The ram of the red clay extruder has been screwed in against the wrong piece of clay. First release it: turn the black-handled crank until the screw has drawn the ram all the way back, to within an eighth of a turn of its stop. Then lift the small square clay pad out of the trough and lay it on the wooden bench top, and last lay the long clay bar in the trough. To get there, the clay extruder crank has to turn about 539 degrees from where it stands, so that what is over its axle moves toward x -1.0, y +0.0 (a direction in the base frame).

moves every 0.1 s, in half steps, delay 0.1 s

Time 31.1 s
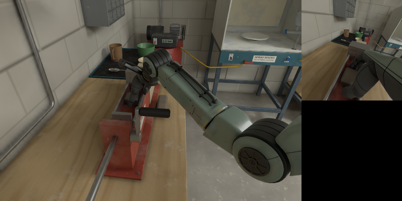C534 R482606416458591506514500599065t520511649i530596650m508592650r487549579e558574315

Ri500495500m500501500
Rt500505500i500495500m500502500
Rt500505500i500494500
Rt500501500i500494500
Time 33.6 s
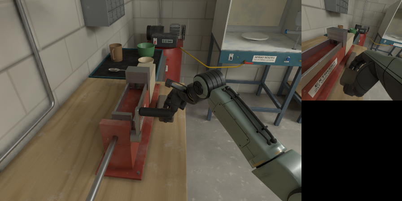C534 R517621401458591505514500599053t520517649i531589650m508589650r486551567e582590293

R500580498
R500560498
R500540500
R500518500
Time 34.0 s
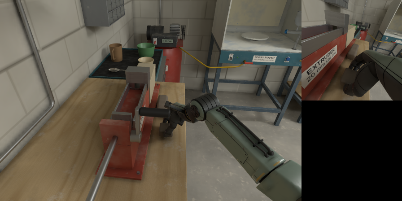C534 R517637401458591506514500599053t520517649i531589650m508589650r486551567e583591292

hold
R502500498
hold
hold
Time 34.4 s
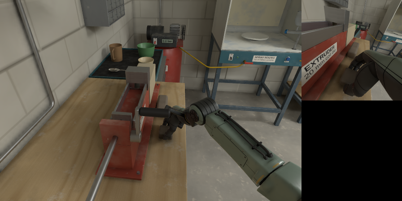C534 R517639401458591506514500599053t520517649i531589650m508589650r486551567e583591291

hold
R500502500t500507499i500496499m500497499
Rt500501500i500499500m500499500
Rt500499500i500501500m500501500
R500500500m500501500
R500498500t500499500i500501500m500501500
R500492500i500502500m500502500
